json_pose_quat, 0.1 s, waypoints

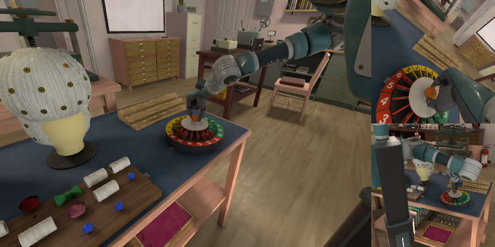R 169 -504 93, 0 1 -100, 64 -77 0, 13, tips 13 25 124, 15 63 126, 6 44 66, -10 40 59, -21 40 53. Base. Camera 272 102 414, -10 -86 -50, -100 9 4
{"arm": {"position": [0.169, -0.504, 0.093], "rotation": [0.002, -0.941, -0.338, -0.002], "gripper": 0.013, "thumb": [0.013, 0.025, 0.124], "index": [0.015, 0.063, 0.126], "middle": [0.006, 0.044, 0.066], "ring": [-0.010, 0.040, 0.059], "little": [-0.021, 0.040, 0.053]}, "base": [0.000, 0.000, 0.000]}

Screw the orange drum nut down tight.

{"arm": {"position": [0.170, -0.504, 0.093], "rotation": [0.001, -0.977, -0.215, -0.003], "gripper": 0.016, "thumb": [0.013, 0.023, 0.124], "index": [0.015, 0.065, 0.126], "middle": [0.006, 0.044, 0.069], "little": [-0.021, 0.040, 0.054]}, "base": [0.001, 0.000, 0.000]}
